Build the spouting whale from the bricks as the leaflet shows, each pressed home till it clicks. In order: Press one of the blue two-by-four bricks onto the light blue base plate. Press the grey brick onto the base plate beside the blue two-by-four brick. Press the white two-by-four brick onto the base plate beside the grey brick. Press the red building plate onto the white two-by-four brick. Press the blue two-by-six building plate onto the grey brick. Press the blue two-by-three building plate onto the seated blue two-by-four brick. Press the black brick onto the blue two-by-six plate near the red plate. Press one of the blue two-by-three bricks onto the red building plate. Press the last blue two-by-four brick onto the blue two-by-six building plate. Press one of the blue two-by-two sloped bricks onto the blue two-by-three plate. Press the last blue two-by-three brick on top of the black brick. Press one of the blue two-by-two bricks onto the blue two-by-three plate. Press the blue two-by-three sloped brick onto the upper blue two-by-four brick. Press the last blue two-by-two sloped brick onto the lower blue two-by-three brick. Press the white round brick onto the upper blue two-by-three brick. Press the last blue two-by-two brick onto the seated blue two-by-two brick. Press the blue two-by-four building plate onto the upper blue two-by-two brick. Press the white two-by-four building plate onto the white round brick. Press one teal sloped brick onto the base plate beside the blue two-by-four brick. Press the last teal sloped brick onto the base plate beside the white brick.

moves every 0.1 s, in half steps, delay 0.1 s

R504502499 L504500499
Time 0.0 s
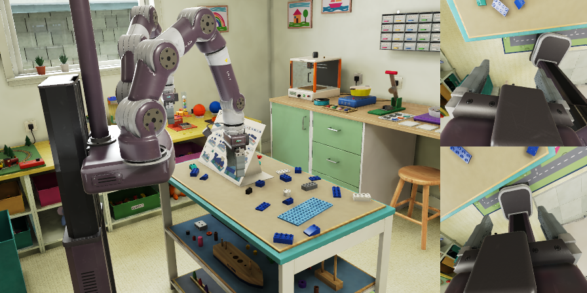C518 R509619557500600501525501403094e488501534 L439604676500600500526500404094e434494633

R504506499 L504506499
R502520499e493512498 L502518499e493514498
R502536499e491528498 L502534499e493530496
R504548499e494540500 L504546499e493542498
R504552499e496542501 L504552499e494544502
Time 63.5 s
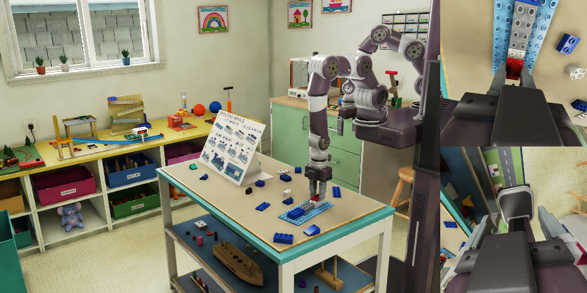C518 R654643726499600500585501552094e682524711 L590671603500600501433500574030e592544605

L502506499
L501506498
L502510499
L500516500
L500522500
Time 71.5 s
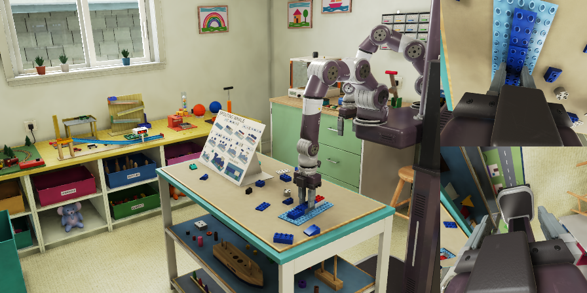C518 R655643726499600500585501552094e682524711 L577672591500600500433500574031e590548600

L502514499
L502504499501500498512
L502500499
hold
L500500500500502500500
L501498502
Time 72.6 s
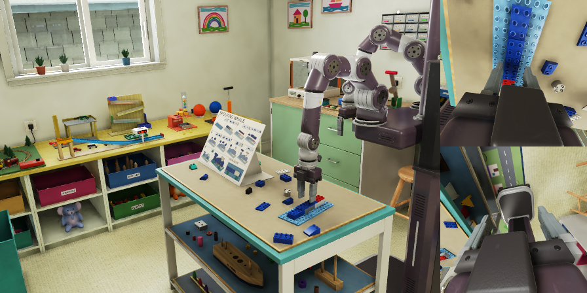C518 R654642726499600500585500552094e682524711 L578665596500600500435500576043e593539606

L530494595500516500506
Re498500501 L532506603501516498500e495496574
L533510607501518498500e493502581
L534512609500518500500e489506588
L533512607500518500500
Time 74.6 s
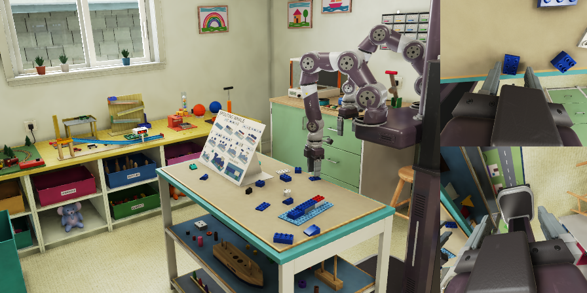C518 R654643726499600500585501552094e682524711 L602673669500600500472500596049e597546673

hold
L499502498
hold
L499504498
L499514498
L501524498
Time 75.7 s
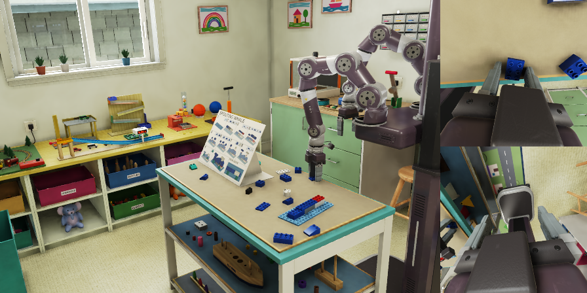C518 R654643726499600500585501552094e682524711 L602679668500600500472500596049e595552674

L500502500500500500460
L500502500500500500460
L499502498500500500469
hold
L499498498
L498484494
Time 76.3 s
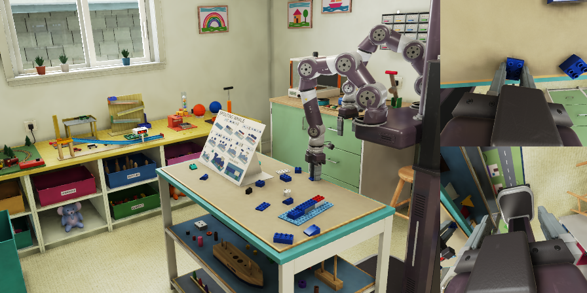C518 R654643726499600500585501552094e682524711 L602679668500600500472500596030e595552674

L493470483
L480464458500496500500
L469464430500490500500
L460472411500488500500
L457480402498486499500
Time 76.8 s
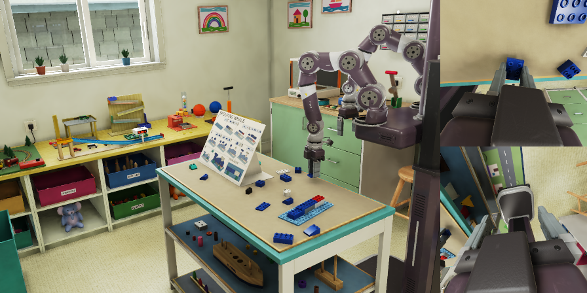C518 R654643726499600500585501552094e682524711 L597670658500600501467499595030e591543657

L456486398496486499500
L456488398496486501500
L454488398498484501500
Re502500499 L454488398498486501500e494486408
Re504500499 L454488400498486501500e492486415
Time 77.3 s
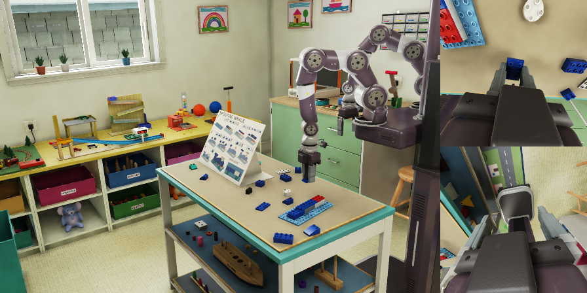C518 R654643726499600500585501552094e682524711 L586666631500600501455500589030e588539629

Re504500499 L454488400498486501500e498490422
L454488400500486500500e508496431
L454488398500486500500e514500436
L454488398498484501500e513504441
L454488398498486501500e508508446
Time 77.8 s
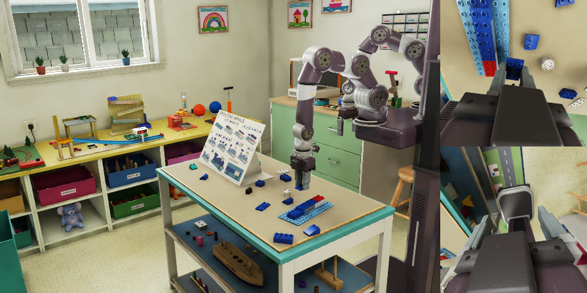C518 R654643726499600500585501552094e683524711 L574662605500600501444500583030e590537611

L456494400498486501500e505516449
L458502406498486501500e500526452
L465518423498488501500e495536460
Re501500498 L472534441498492501500e491546467
L482544463498494501500
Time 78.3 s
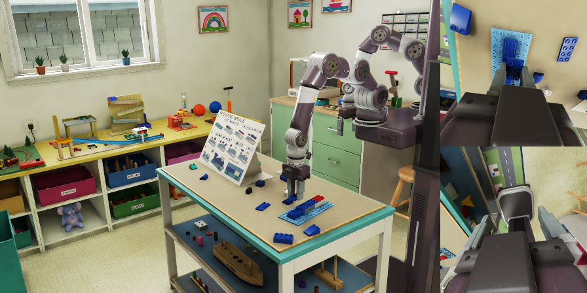C518 R654643726499600500585501552094e683524711 L564663582501600500435500576030e590545599

L491542482
L497528495
hold
hold
hold
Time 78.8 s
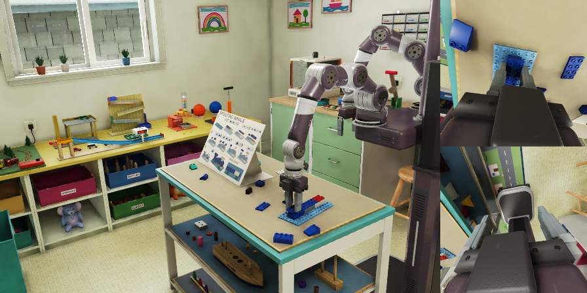C518 R654643726499600500585501552094e683524711 L562669578500600500433500575030e588551597

L507508504502500501500
L510514508
L510514506
L505512503
L501508502
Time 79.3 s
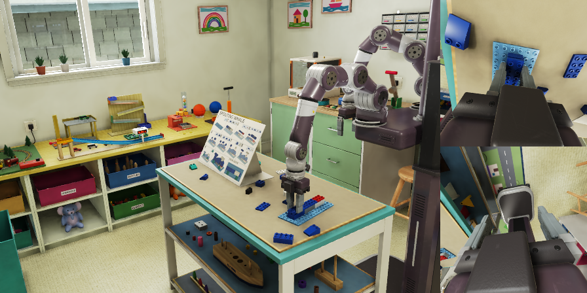C518 R654643726499600500585501552094e683524711 L564672579500600501433499575030e589552596

L499506502
L501512502
L500518500
L502526499
L502534499
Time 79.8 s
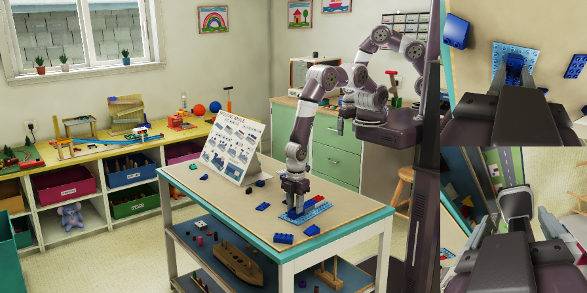C518 R655643726499600500585501552094e683524711 L564673579499600501433499575031e588553596

hold
L501530502
hold
hold
L502516499
L502504499502500499512
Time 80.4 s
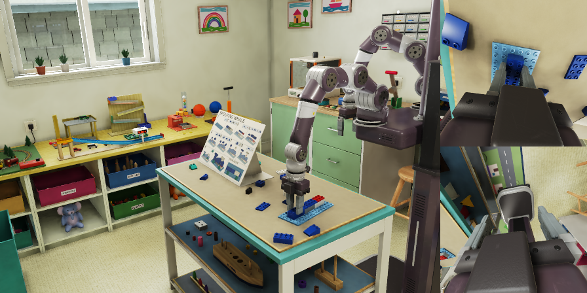C518 R655643726499600500585501552094e683524711 L564673579499600500433499575031e588553596

L502502499
hold
L500500500
L501498502
L501484502
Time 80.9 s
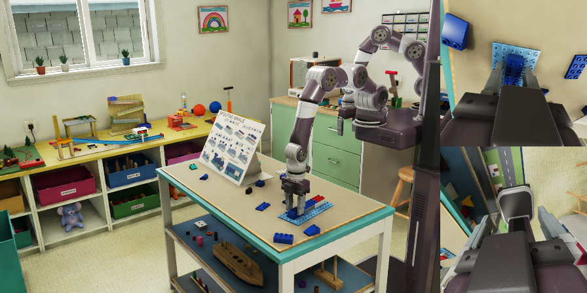C518 R654642726499600500585501552094e683524711 L564672579499600501433499575043e588552596

L497466505500504500500
L490450515498516501500
L483446529500528500500
L469456548500536500500
L459474563500542500506
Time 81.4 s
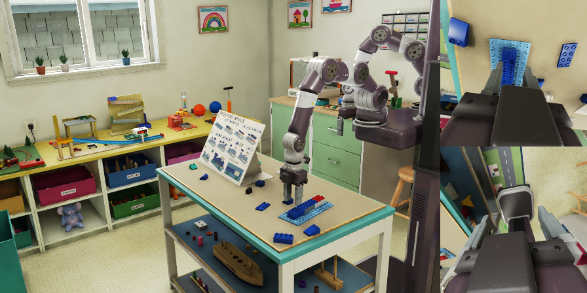C518 R654642726499600500585500552094e683524711 L561661584499600501445499583043e589543603

L449494574500548500500
L446506583500554500500
L443512588500556500500
L442514590502558499500
L440516591502558499500
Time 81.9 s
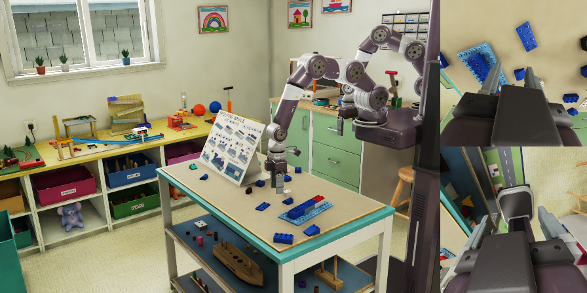C518 R654642726499600500585500552094e683524711 L547660605500600500489500599049e581545618

L440516591500556500500
L440516591501556502500
L442518592501558502500
L441522588501556502500
L446526583502550501500
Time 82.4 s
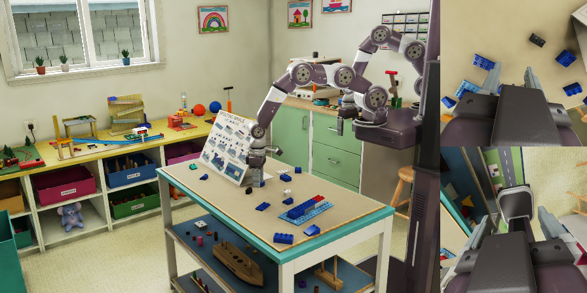C518 R654643726499600500585501552094e683524711 L530664629501600499541500591049e574555634

L460530558502532501500
L478530533501514502500
L491520513
hold
hold
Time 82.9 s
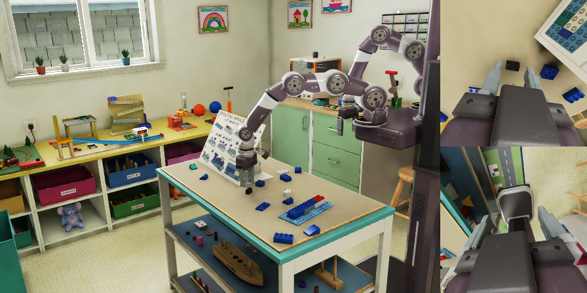C518 R654643726499600500585501552094e683524711 L523670640500600500559500581049e571563640

hold
hold
L507502494500498500500
L512504491
L510504491500498500500
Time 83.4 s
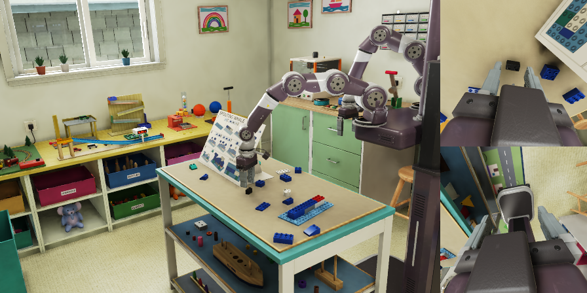C518 R654643726499600500585501552094e683524711 L524670639500600500558500582049e571562639

hold
L501500498
hold
L502502499
L500508500
L499516498
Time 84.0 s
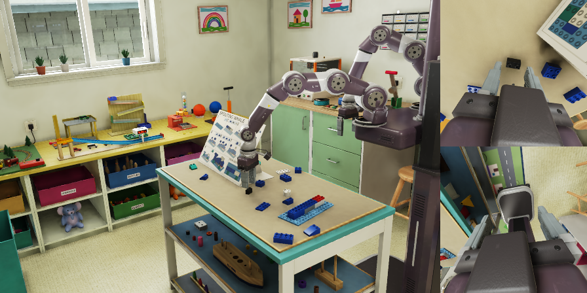C518 R654643726499600500585501552094e683524711 L524671639500600500557500582049e571562639

L501528498
L502536499
L502532499
L499522498500500500460
L499512498500500500460
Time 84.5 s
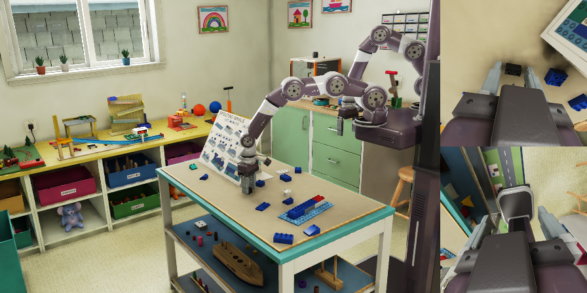C518 R654643726499600500585501552094e683524711 L524678639500600500557500582034e570569639

L500504500500500500466
L502504499
L502502499
L507488496500498500500
L516472490500494500500
L538462471502478499500
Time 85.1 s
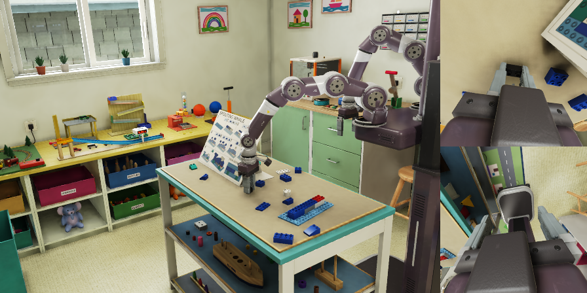C518 R654643726499600500585500552094e683524711 L526675638500600500556500583030e571565638

L563462456502462499500
L580470445500448500500
L589480439499440498500
L592488436499438498500
L592490434499438498500
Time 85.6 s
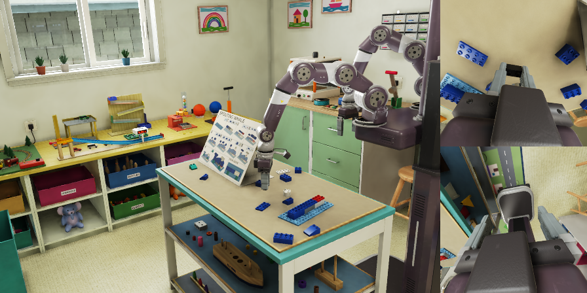C518 R654643726499600500585500552094e683524711 L546668624499600500512500599030e578549628

L592490434499438498500
L592490436499438498500
L592490436499438498500
L590490436499438498500
L590496436499440498500
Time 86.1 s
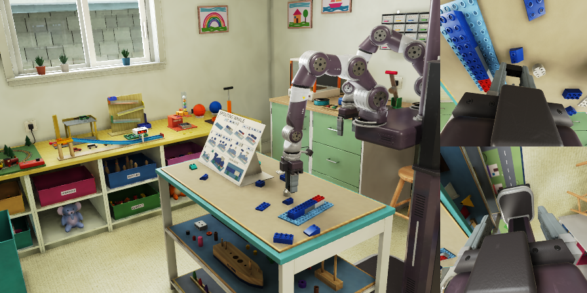C518 R654643726499600500585500552094e683524711 L570664607499600500457500590030e588540615

L585502440499446498500
L563514456499464498500
L536520474499484498500
L517516487500494500500
L505508495500498500500
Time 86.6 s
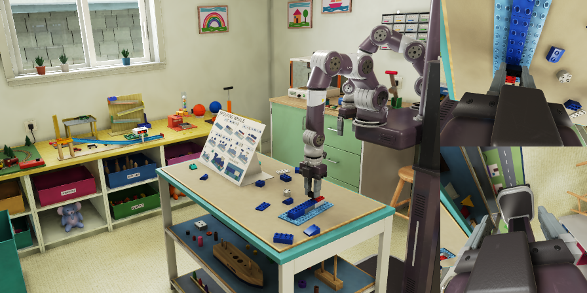C518 R654643726499600500585501552094e683524711 L584667598500600500434500575030e594541604

hold
L500502500
hold
L500506500
L500512500
L498514501
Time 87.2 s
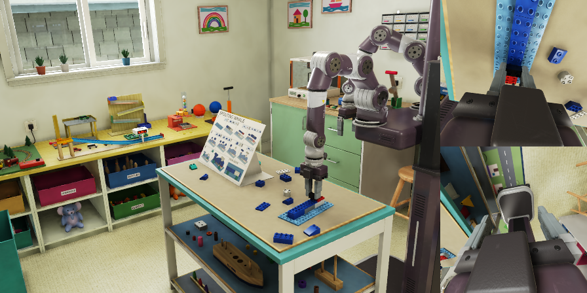C518 R654643726499600500585501552094e683524711 L584668598500600500434500575030e594542604

L498512501
L500508500
L502506499
L502508499
L501508498
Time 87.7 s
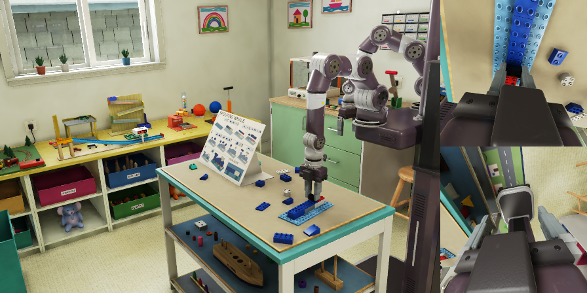C518 R654643726499600500585501552094e683524711 L584669598500600500434500575030e593543604

L502512499
L502516499
L502520499
L502524499
hold
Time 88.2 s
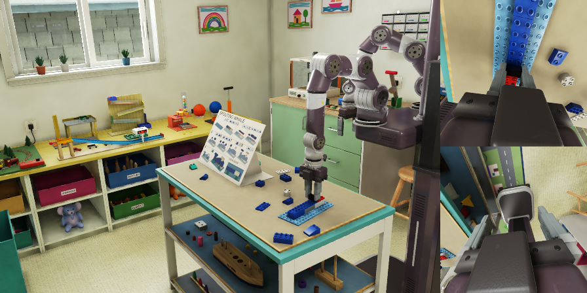C518 R655643726499600500585501552094e683524711 L584669598500600500434500575030e593543604

hold
L502514499
L502504499
L502500499
L502498499
hold
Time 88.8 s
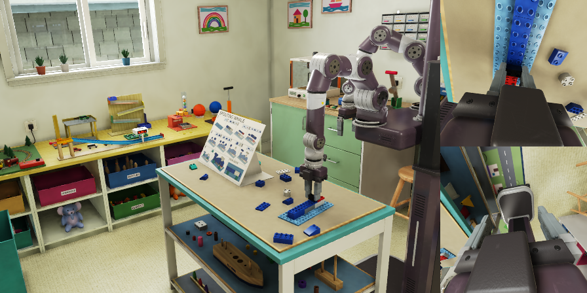C518 R654643726499600500585500552094e683524711 L584668598500600500434500575030e594542604

L500500500
hold
hold
L500504500
L500506500
L500508500
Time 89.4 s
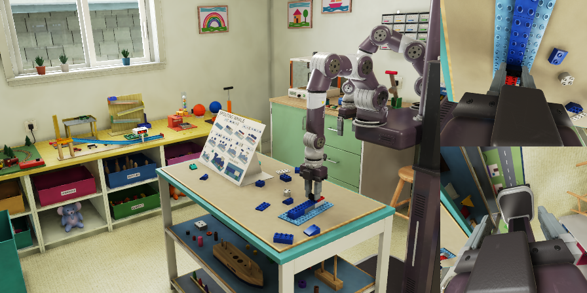C518 R654642726499600500585501552094e683524711 L584668598500600500434500575030e593542604

L502506499
hold
L501506498
L499508498
L500510500
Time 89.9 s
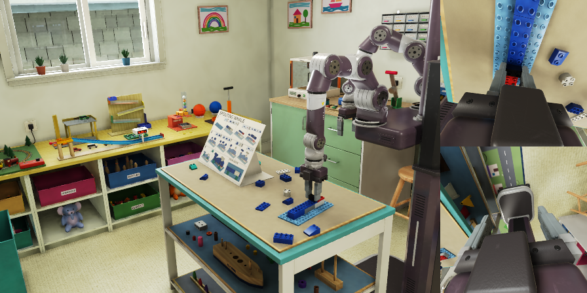C518 R654643726499600500585501552094e683524711 L584669598500600500433500575030e593543604

L500514500
L500516500
hold
hold
hold
L500506500
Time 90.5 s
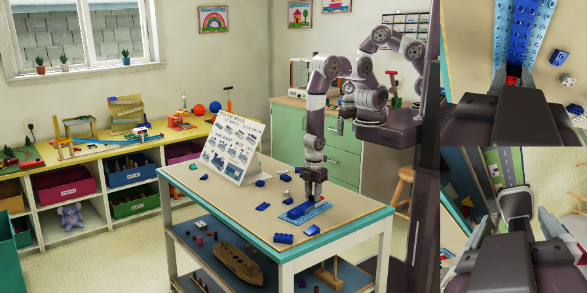C518 R654643726499600500585501552094e683524711 L584670598500600500434500575030e593544604

L500502500500500500513
L500500500
hold
hold
L500500500
L500484500
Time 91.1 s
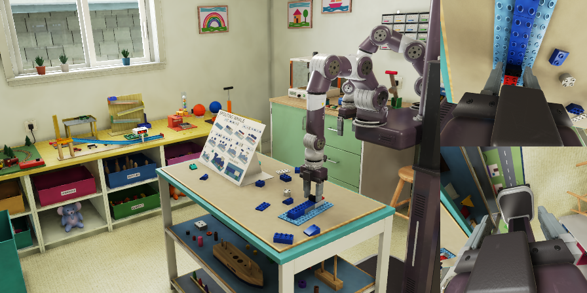C518 R654642726499600500585501552094e683524711 L584669598500600500434500575043e593543604

L501462502500496500500
L499440511500484500500
L496430522500472500500
L492440539502466499500
L488458557502464499506
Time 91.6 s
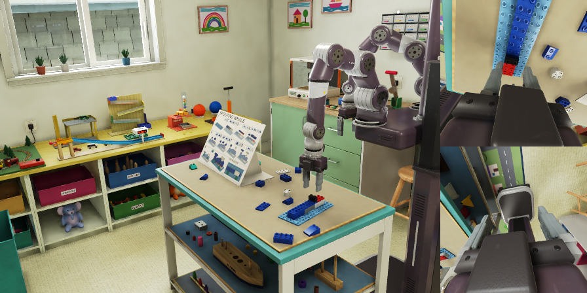C518 R654643726499600500585500552094e683524711 L583654603500600500421500562043e599530611

L483480577502462499500
L477496593500456500500
L476508604500452500500
L476516610502450501500
L474518613502448501500
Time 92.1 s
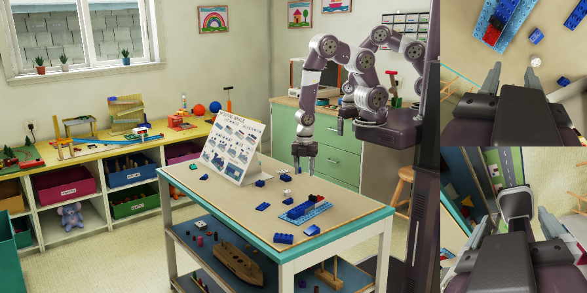C518 R654643726499600500585500552094e683524711 L578652624500600499405501530049e595528630

L474516613502448501500
L477516614502448501500
L477518614502448501500
L476524612504448499500
L477530606504450499500
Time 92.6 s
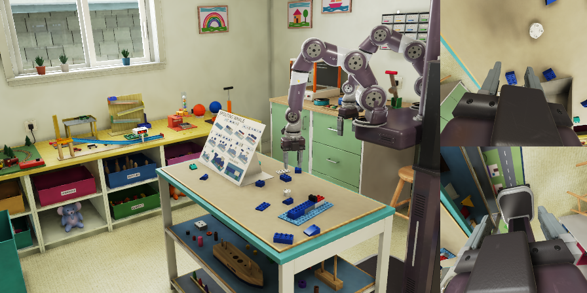C518 R654643726499600500585500552094e683524711 L572656653500600499402500483049e591533652

L480542588502456501500
L487552566502464501500
L492554539502476501500
L495546520
L498528507502496501500
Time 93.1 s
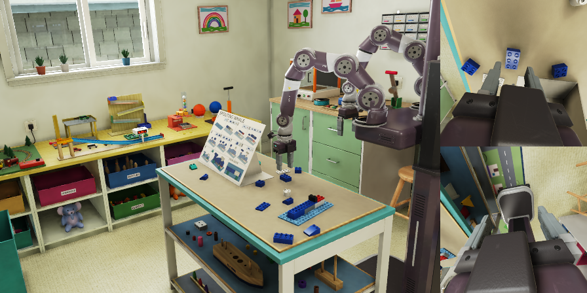C518 R654643726499600500585501552094e683524711 L567668671500600499412500452049e587545664

hold
hold
hold
L507502494
L511502489
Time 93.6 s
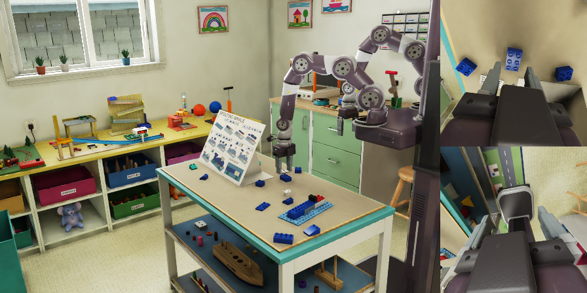C518 R654643726499600500585501552094e683524711 L567670671500600500413500451049e587546663

hold
hold
hold
L501508498
L501518498
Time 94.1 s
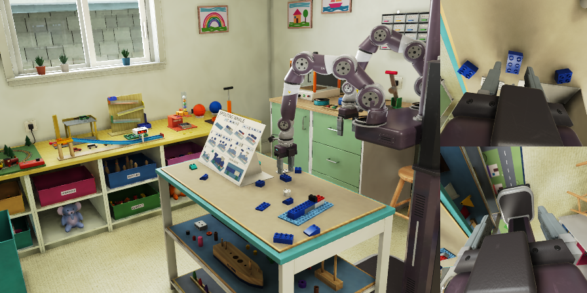C518 R654643726499600500585501552094e683524711 L569671670500600500413500451049e586546663

L499530498
L499536498
L501530498
L502522499500500500460
L502512499500500500460
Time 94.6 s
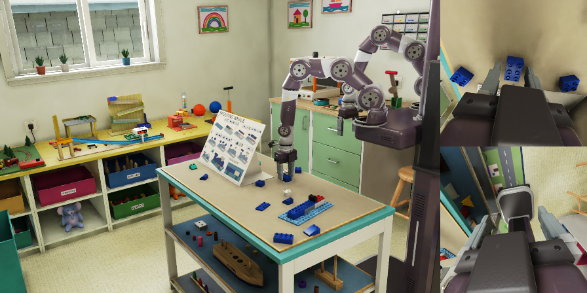C518 R654643726499600500585501552094e683524711 L569678670500600500413500451031e584552664

L499504498500500500460
L499502498
L499500498
L502488493500502500500
L506472484500506500500
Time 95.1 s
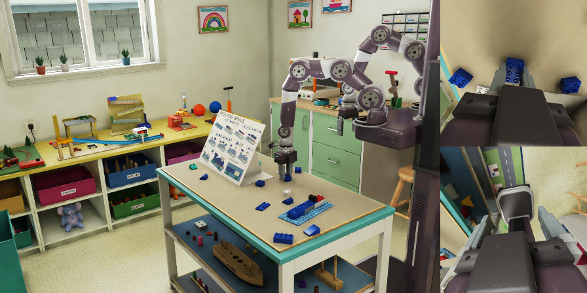C518 R654643726499600500585501552094e683524711 L569677669500600500412500452030e584552664

L514464459500520500500
L523464432500538500500
L530472411500552500500
Re502500499 L534480402498560501500e489470430
Re501500498 L533486398498562499500e499478421
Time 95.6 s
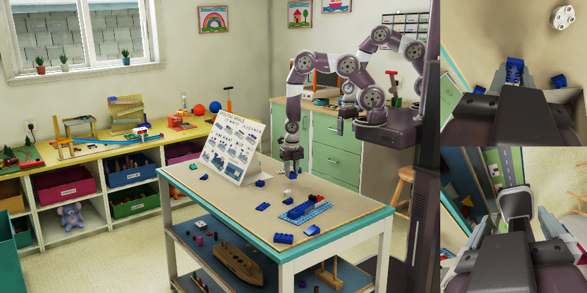C518 R654643726499600500585501552094e683524711 L575668652499600500401499487030e585542650

Re500500500 L534490397499564498500e522486413
L532490396498564499500
L532488396498564499500
L532488396498564499500
L532490396498564501500
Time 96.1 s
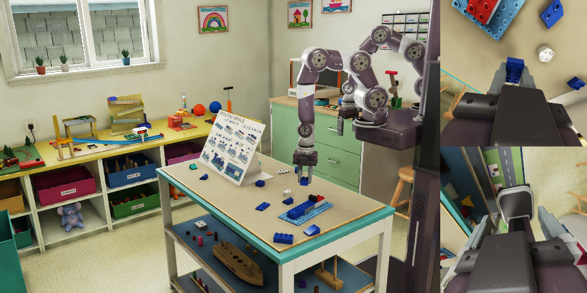C518 R654643726499600500585501552094e683524711 L585665625500600501410499544030e592538626

L532494396498560501500
L530502405498554499500
L521512430496534499500
L511520458496516499500
L505516480
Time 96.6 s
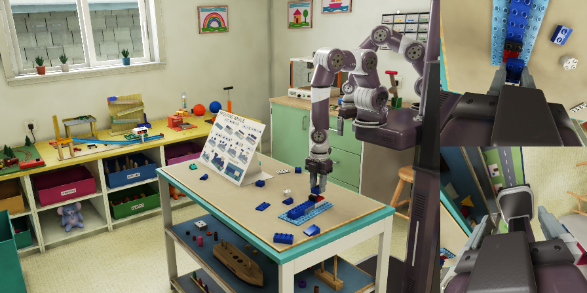C518 R654643726499600500585501552094e683524711 L591666605500600500433499575030e599540609

hold
hold
hold
L494506493502498499500
L489510491
L492514494
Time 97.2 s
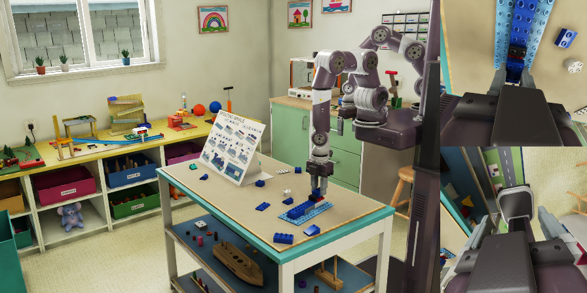C518 R654643726499600500585501552094e683524711 L591667604500600501433500574030e597541607

L495512497502500499500
L499508498
L499506498500500500500
L499510498
L500514500
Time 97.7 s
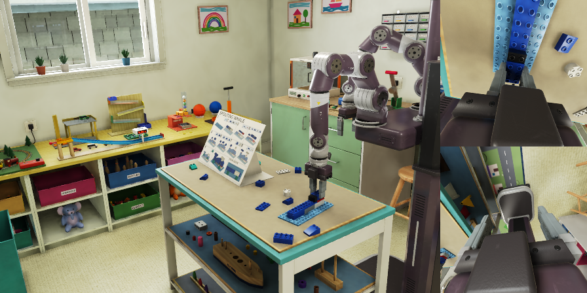C518 R654643726499600500585501552094e683524711 L590669603501600501433499574030e596542606

L500520500
L500526500
L500524500
L500522500
hold
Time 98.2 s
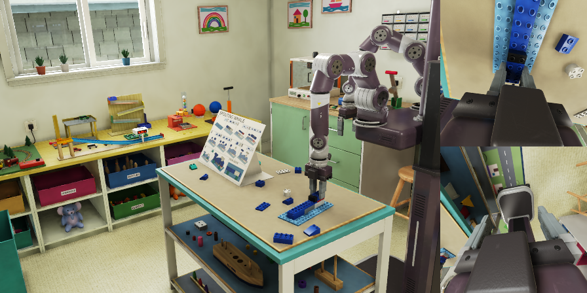C518 R655643726499600500585501552094e683524711 L590670603500600501433500574030e596543607

hold
L500512500
L500502500502500499513
L500500500
hold
hold
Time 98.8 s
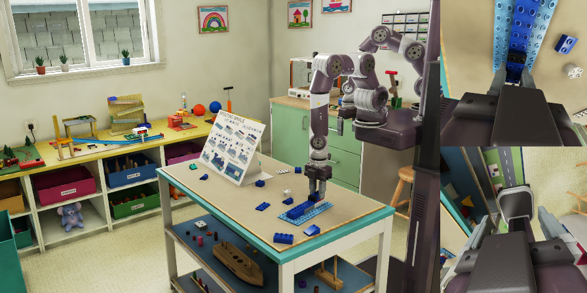C518 R654643726499600500585501552094e683524711 L590669603500600501433499574030e596543606

hold
hold
hold
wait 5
Le498498501
L500498500e499496502
